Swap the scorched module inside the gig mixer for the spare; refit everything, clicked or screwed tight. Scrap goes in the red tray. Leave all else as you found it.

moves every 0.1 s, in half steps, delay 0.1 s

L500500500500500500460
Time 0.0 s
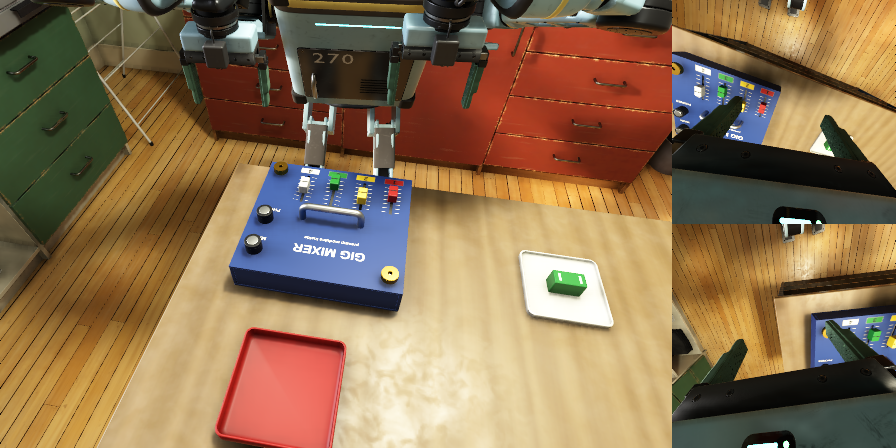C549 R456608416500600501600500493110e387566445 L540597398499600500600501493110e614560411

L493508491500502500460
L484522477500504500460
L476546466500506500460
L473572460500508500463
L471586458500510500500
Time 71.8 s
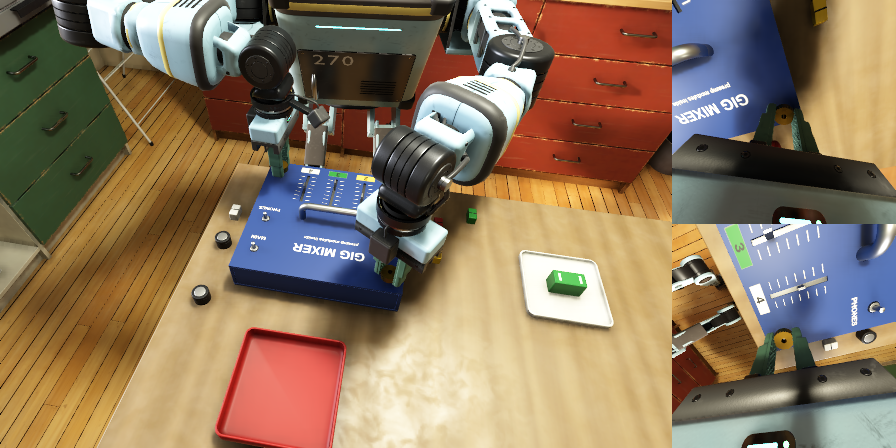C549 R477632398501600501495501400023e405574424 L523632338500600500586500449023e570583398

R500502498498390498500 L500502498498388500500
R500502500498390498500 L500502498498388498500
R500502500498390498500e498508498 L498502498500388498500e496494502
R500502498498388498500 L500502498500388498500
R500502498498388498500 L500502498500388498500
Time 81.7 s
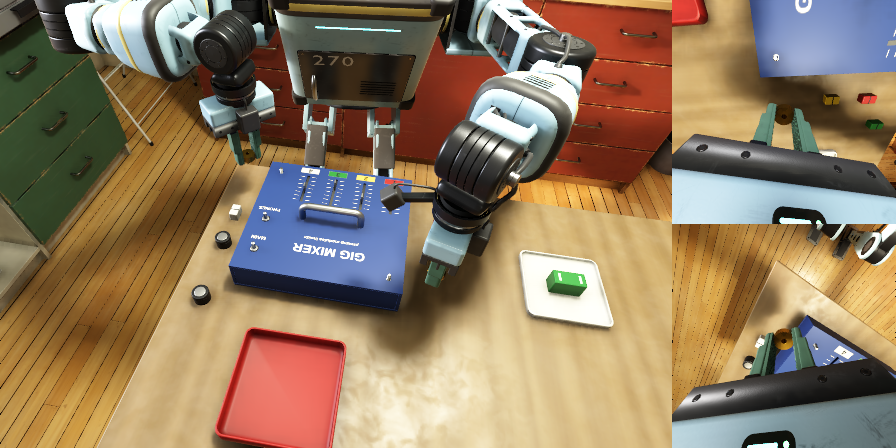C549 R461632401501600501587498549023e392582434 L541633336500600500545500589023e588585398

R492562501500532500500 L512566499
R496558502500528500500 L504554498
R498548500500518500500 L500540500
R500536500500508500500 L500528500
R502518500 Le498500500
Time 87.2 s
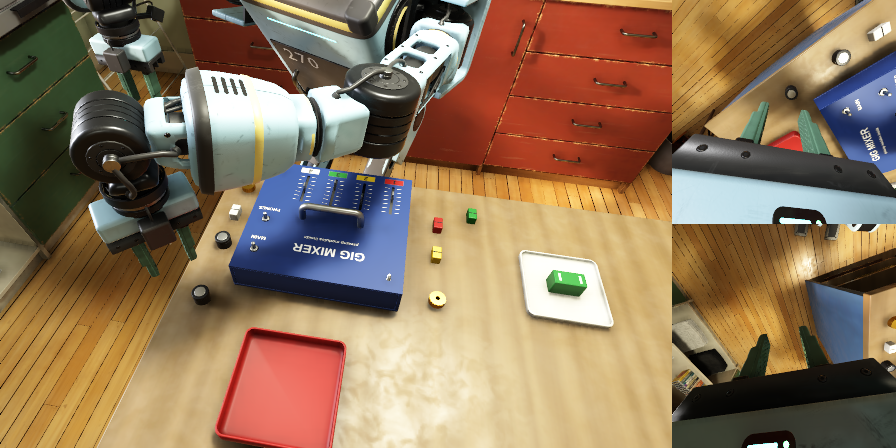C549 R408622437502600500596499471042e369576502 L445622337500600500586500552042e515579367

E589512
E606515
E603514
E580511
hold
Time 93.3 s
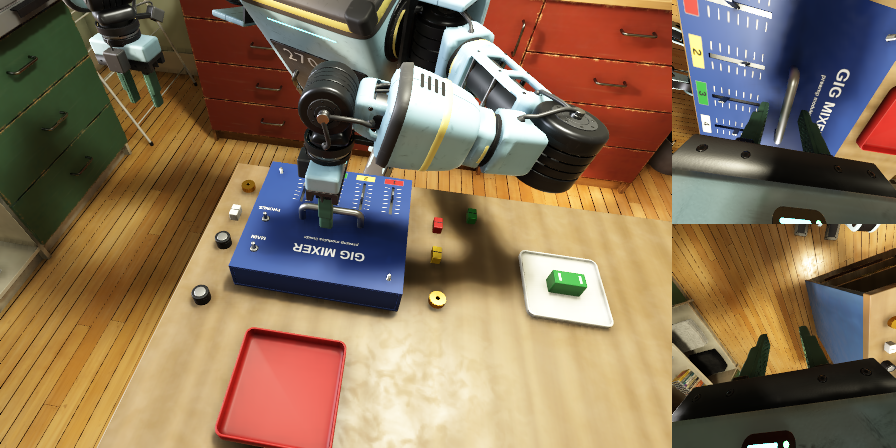C549 R408622437502600500596499471042e369576502 L500630367500600500480500402042e576588360

hold
hold
hold
L500498500500500500460
L500500500500500500460
L500500500500500500463
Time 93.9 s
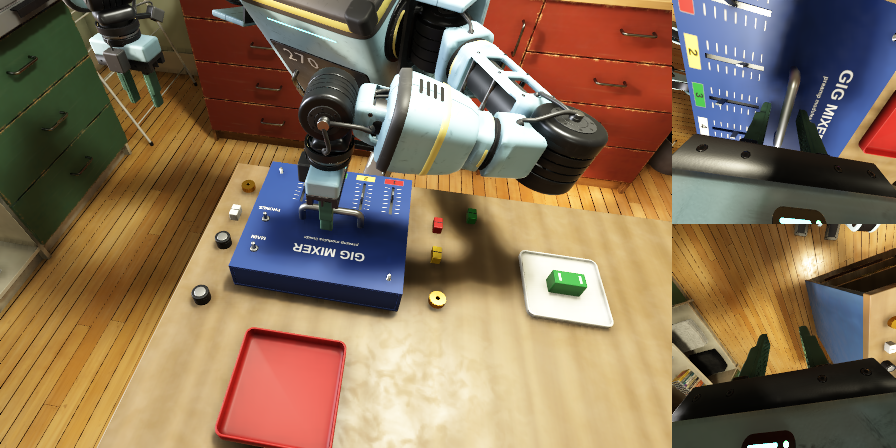C549 R408622437502600500596499471042e369576502 L500632367500600501480501402029e576589360

hold
hold
hold
L500492500
L500480500
L498470500
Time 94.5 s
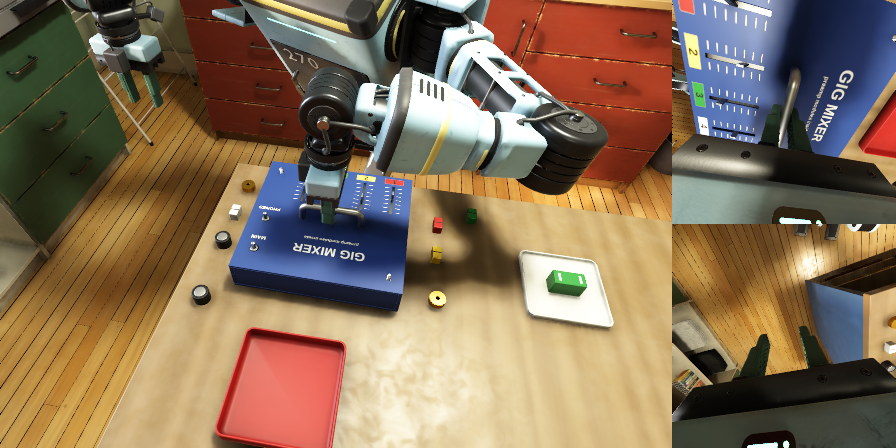C549 R408622437502600500596499471042e369576502 L500631367500600501480501402011e576589360

L498466500
L500470500
hold
hold
L500496500
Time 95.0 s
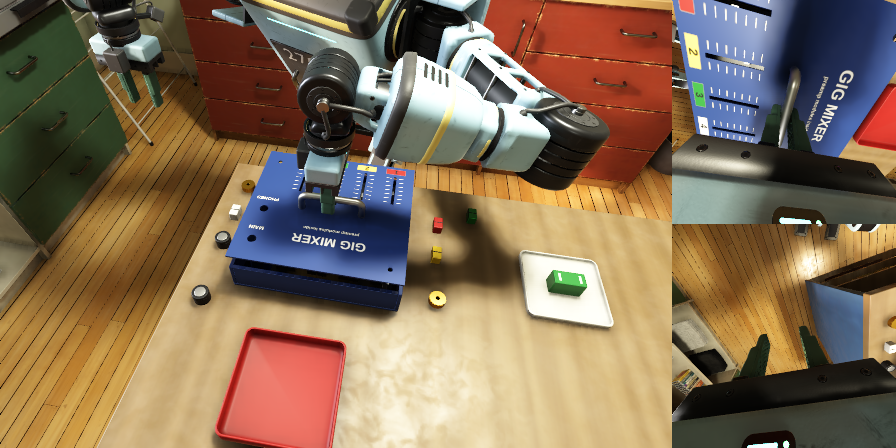C549 R408622437502600500596499471042e369576502 L500625367500600501480501402011e575587360

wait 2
L505480492
L516464482e510480505
L535460457e531480511
L553466435
L562474422
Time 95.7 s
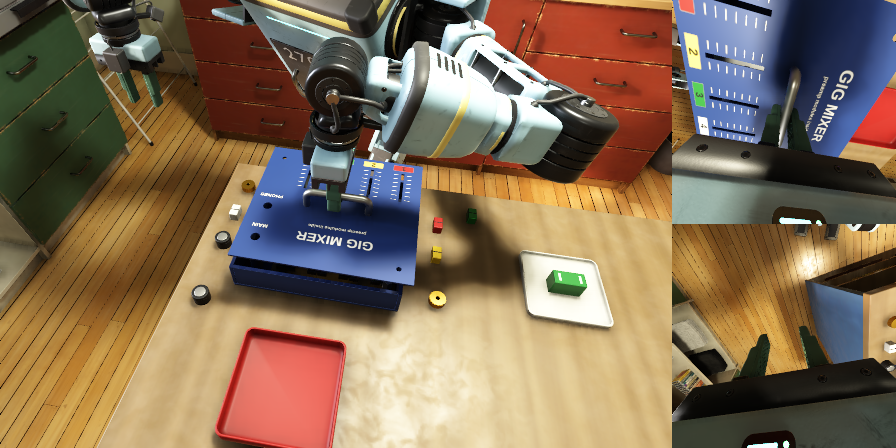C549 R408622437502600500596498471042e369576502 L505619360500600501479501402011e581584362

L565480418
L565484418
L565488418
L565492418
L565496416
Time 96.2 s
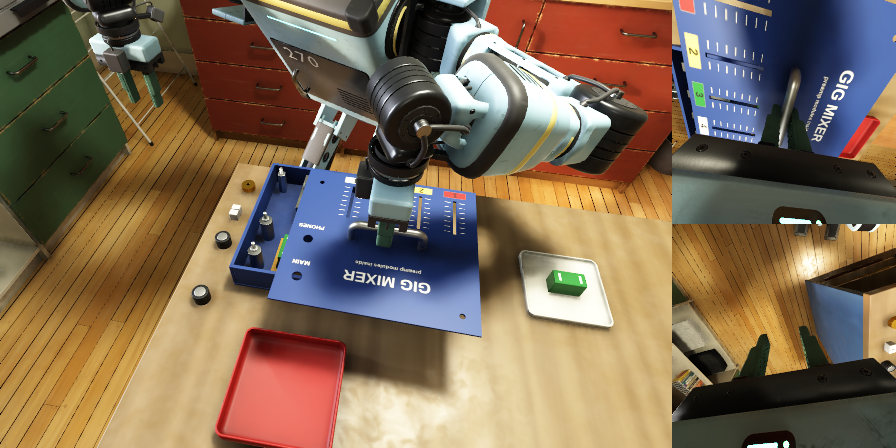C549 R408622437502600500596499471042e369576502 L521615340500600501479501402011e589585366

L565498416e514496505
L565502416498498500500e508496503
L565504416e502498500
L565508418e494498497
L563512418e487498493
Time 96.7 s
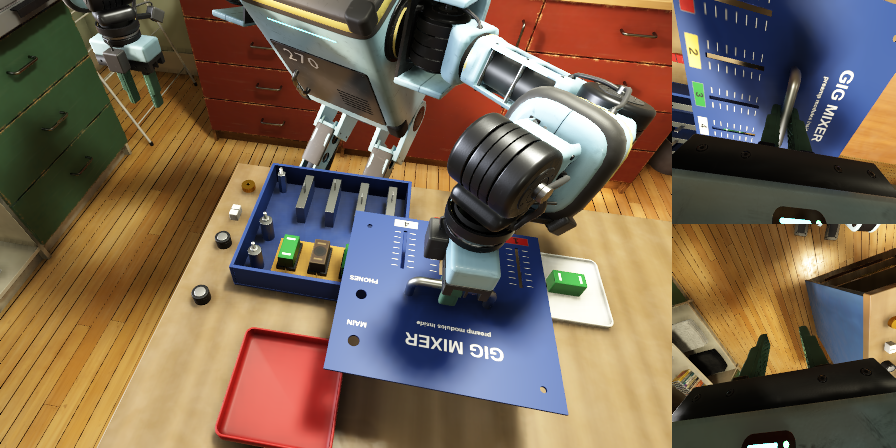C549 R408622437502600500596499471042e369576502 L541616315500600501480501402011e592585367

L561520418e479500490
L559528420e471504487
L556536423e464502482
L547554435e464506482
L538570448
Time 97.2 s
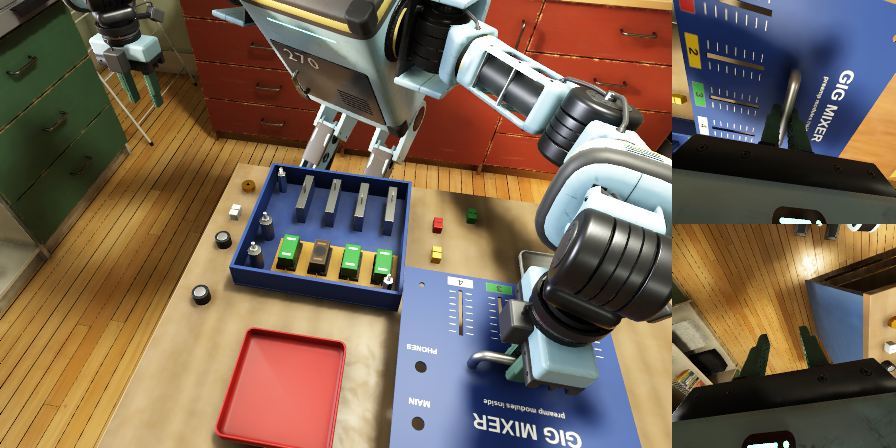C549 R408622437502600500596499471042e369576502 L556623296500600501480501402011e586585364

L521578470
L505576488
L498560498
L496540502
L498516502
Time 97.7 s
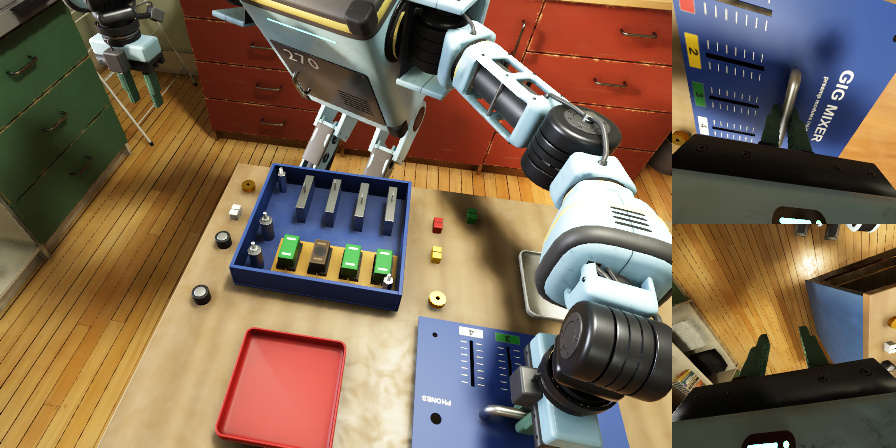C549 R408622437502600500596499471042e369576502 L562642288501600500480500402011e582591363

L498502500
hold
hold
L500500502500500500526
hold
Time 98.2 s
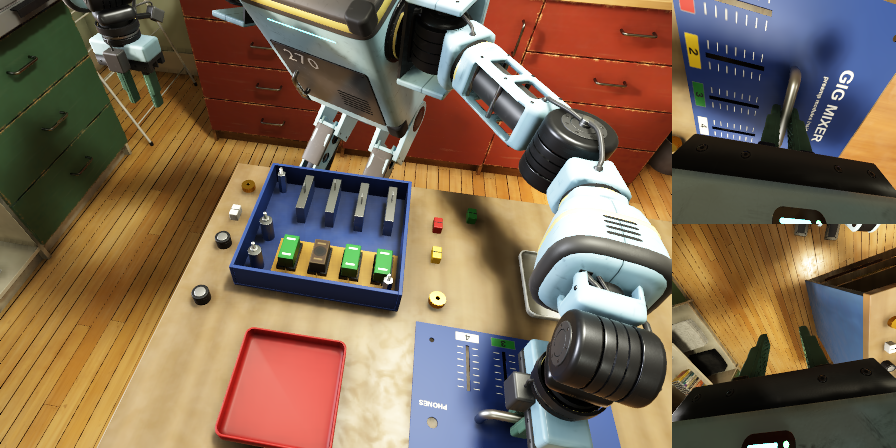C549 R408622437502600500596499471042e369576502 L561645288501600500480500402011e582592363

hold
hold
L500496500
L500476500
L500454502500498500500
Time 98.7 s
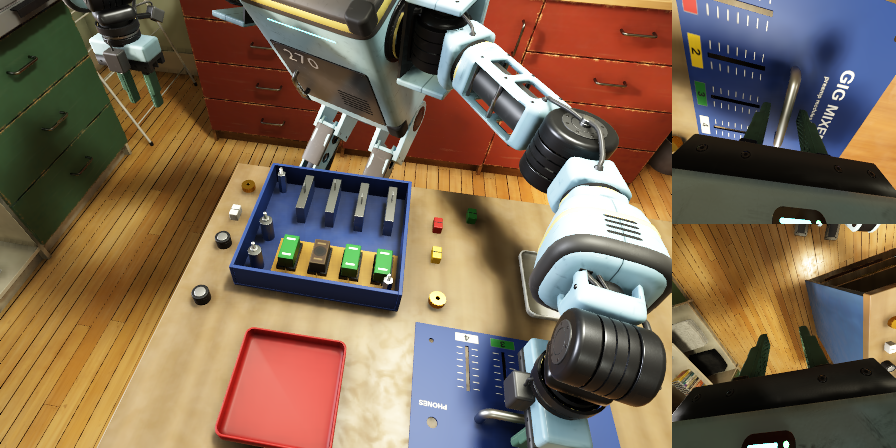C549 R408622437502600500596499471042e369576502 L561644289501600500480500402037e582592363

L493440507500490500500
L486438515500482500500
L471448531500472500500
L455464546500466500500e529488513
L446478555500462500500
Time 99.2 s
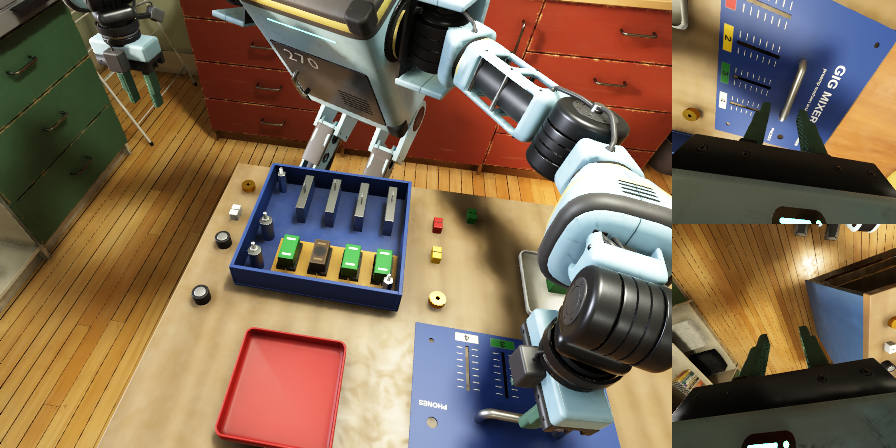C549 R408622437502600500596499471042e369576502 L558631292501600500493500400037e584588364

L446484557500462500500
L444492556502462500500
L442494556502462500500
L442496556500462500500
L444498556500462500500
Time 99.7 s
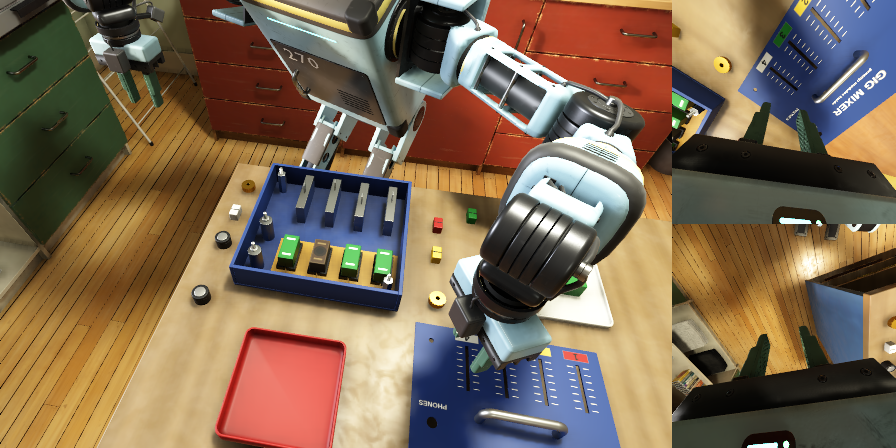C549 R408622437502600500596499471042e369576502 L543626307501600500528500404037e590588366

L444500556502462500500
L444502556502462500500e494498497
L444502556500462500500e494494497
L444502556500462500500
L442502558500462500500
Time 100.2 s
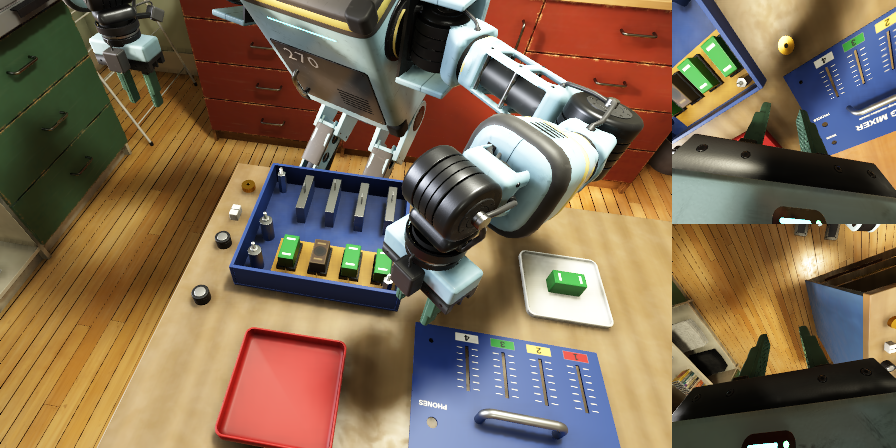C549 R408622437502600500596499471042e369576502 L527626322501600500560499420037e589588366

L442502556500462500500
L444504556500462500500
L444504556500462500500
L444502556500462502500
L444502556502462502500e467492489
